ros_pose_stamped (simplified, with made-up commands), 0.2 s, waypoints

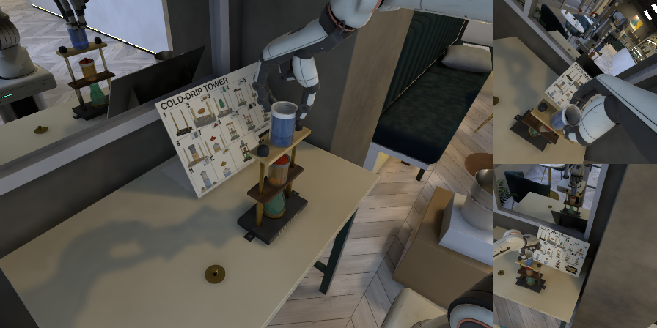R 545 -126 353, 1 -10 -99, 100 8 0, 54, tips 21 29 177, 34 104 178, 9 104 178, -14 60 80, -31 60 72. Base. Camera 221 393 689, 49 -60 -64, -76 -65 2
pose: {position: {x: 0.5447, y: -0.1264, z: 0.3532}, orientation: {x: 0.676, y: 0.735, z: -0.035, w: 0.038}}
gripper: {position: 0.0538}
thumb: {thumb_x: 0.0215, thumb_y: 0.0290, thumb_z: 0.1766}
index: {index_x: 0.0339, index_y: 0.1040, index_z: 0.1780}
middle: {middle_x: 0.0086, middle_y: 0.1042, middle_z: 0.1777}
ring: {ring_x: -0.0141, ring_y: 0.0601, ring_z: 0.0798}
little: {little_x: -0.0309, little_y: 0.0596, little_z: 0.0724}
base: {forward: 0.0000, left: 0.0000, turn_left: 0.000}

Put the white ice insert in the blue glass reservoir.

pose: {position: {x: 0.5448, y: -0.1265, z: 0.3532}, orientation: {x: 0.676, y: 0.735, z: -0.035, w: 0.039}}
gripper: {position: 0.0393}
thumb: {thumb_x: 0.0215, thumb_y: 0.0335, thumb_z: 0.1761}
index: {index_x: 0.0334, index_y: 0.1015, index_z: 0.1775}
middle: {middle_x: 0.0086, middle_y: 0.1017, middle_z: 0.1772}
ring: {ring_x: -0.0143, ring_y: 0.0604, ring_z: 0.0795}
little: {little_x: -0.0303, little_y: 0.0595, little_z: 0.0724}
base: {forward: 0.0000, left: -0.0004, turn_left: 0.000}
